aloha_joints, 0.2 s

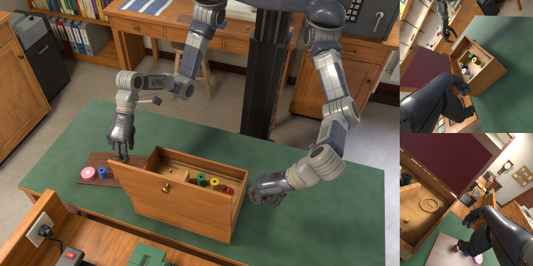R joints 12 45 2 79 14 -83 -20, 640 -276 167, 12 2 -99, 98 16 12, 35, tips 15 22 124, 24 72 126, 7 72 125, -10 40 66, -22 39 59. L joints 24 74 -41 40 76 -90 -85, 656 205 187, 20 1 -98, -5 100 0, 30, tips 15 -24 124, 24 -70 126, 6 -69 125, -10 -40 66, -22 -39 60. Torso joints 582. Base. Camera 1179 239 1040, -61 -28 -75, -40 92 -2
[0.421, 1.286, -0.709, 0.706, 1.327, -1.567, -1.478, 0.31, 0.015, -0.024, 0.124, 0.024, -0.070, 0.126, 0.006, -0.069, 0.125, -0.010, -0.040, 0.066, -0.022, -0.039, 0.060, 0.211, 0.785, 0.039, 1.381, 0.251, -1.445, -0.345, 0.37, 0.015, 0.022, 0.124, 0.024, 0.072, 0.126, 0.007, 0.072, 0.125, -0.010, 0.040, 0.066, -0.022, 0.039, 0.059, 0.582, 0.000, 0.000, 0.000]

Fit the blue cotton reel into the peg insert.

[0.420, 1.286, -0.710, 0.705, 1.327, -1.567, -1.478, 0.31, 0.015, -0.024, 0.124, 0.024, -0.070, 0.126, 0.006, -0.069, 0.125, -0.010, -0.040, 0.066, -0.021, -0.039, 0.060, 0.266, 0.794, 0.065, 1.292, 0.272, -1.355, -0.406, 0.37, 0.015, 0.022, 0.124, 0.024, 0.072, 0.126, 0.007, 0.072, 0.125, -0.010, 0.040, 0.066, -0.021, 0.039, 0.060, 0.582, 0.000, 0.000, 0.000]
